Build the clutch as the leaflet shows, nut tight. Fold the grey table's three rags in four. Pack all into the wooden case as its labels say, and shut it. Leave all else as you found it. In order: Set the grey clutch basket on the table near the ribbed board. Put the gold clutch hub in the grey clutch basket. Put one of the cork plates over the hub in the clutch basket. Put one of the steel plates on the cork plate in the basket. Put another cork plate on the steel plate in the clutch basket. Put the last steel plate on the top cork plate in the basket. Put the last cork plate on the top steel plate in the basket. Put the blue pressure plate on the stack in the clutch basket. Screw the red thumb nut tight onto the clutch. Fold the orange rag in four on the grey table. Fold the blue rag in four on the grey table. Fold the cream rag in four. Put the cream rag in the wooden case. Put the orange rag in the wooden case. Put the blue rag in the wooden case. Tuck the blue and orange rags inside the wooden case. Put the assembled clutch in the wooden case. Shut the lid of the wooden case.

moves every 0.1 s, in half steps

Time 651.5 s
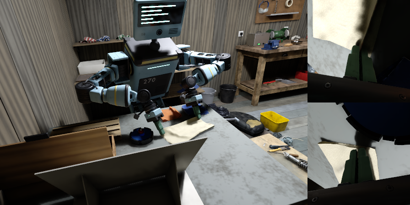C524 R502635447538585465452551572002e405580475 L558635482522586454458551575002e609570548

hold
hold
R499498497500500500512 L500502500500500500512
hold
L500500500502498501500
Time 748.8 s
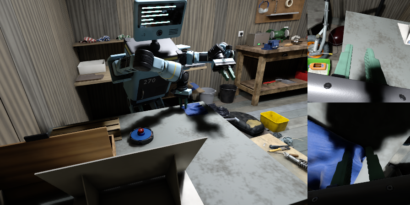C524 R541638524506600497422507563024e483547486 L593573469511547412401500487022e628569578

R497506501502500501495
hold
R497506501
hold
R497506501499500502492
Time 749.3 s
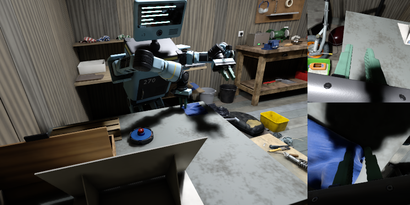C524 R541638524506600497422506563020e483547486 L593573469511547412401500487022e628569578

hold
hold
hold
R497506501502500501494
R497504501502500501494
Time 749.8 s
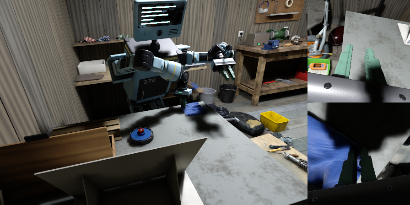C524 R541638524506600497422507563008e483546486 L593573469511547412401500487022e628569578

hold
R497506501
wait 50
R500500500500500500500
hold
hold
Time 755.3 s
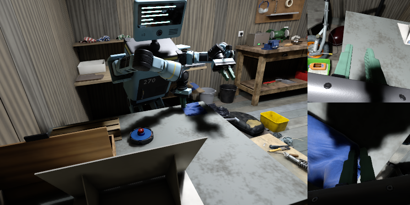C524 R541637524506600497422507563007e482546486 L593573469511547412401500487022e628569578

hold
R500506500500500500497
hold
hold
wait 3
R501486498501498507490
